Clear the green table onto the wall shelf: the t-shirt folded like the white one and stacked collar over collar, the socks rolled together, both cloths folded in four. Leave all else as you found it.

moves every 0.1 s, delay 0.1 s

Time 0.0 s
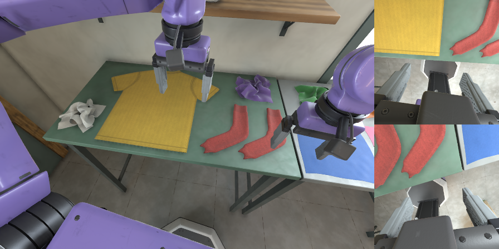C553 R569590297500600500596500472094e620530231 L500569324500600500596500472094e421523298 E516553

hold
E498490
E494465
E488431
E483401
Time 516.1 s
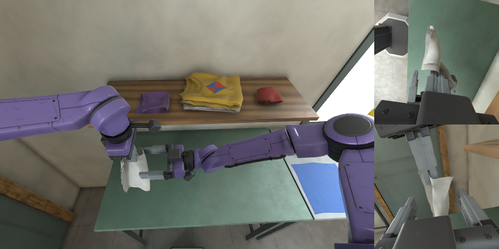C548 R465619313400504497497500600078e590571302 L461611313500600506497494600002e387545271 E500548

R476499498
R480499499
R487500499
hold
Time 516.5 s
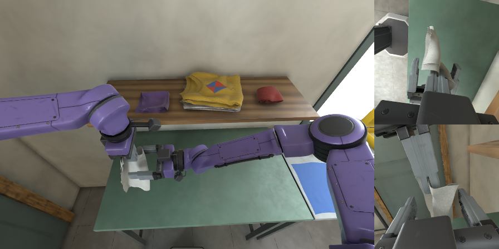C548 R457618313400504496496500600078e584574304 L461611313500600506497494600002e387545271 E500548

hold
hold
R500500500500501500480
R500500500501501500462
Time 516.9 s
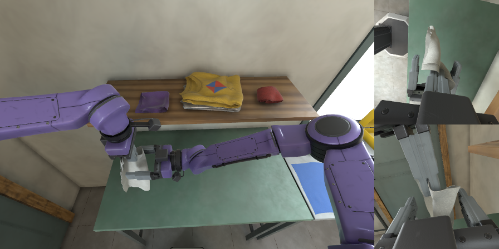C548 R456618313400504497497500600061e583574304 L461611313500600506497494600002e387545271 E500548

hold
hold
hold
hold
R500500500500500500486
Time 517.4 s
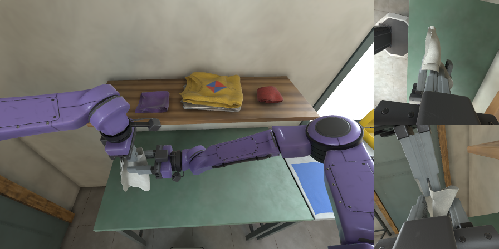C548 R456618313400504497497499600040e584575304 L461611313500600506497494600002e387545271 E500548

hold
hold
hold
R501499500500500500489
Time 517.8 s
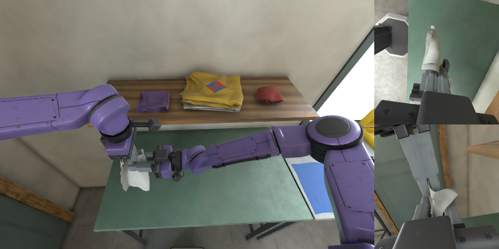C548 R456618313400504497497499600026e584575304 L461611313500600506497494600002e387545271 E500548

hold
hold
R500500500
hold
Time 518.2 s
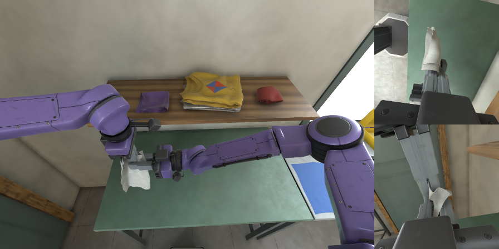C548 R457618313400504497497499600015e584575304 L461611313500600506497494600002e387545271 E500548

hold
hold
hold
hold
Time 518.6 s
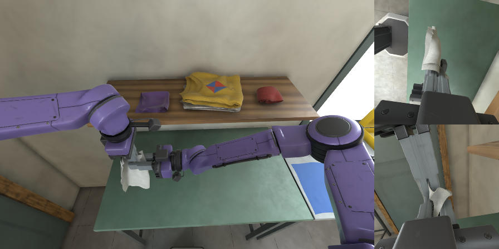C548 R456618313400504497497499600015e584575304 L461611313500600506497494600002e387545271 E500548

hold
hold
hold
hold
hold
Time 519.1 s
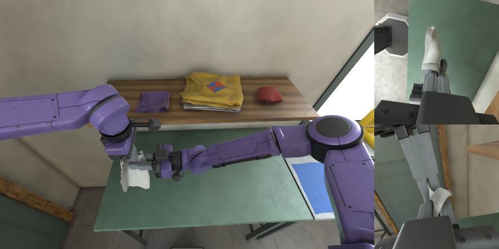C548 R456618313400504497497499600015e584575304 L461611313500600506497494600002e387545271 E500548

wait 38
R500500499499499500492
R500500499499499501492
R500500499499499501493
hold
R500500500500500500500
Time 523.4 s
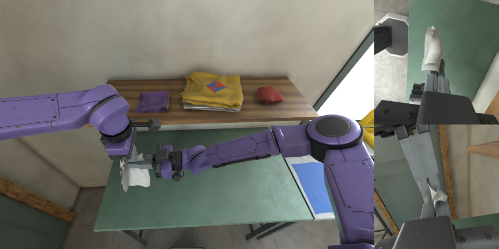C548 R456618313400503496496500600007e583575304 L461611313500600506497494600002e387545271 E500548

hold
hold
hold
hold
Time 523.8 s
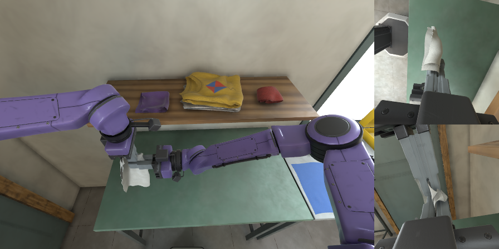C548 R456618313400503496496500600007e583574304 L461611313500600506497494600002e387545271 E500548

hold
hold
hold
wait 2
L500499499500500500511
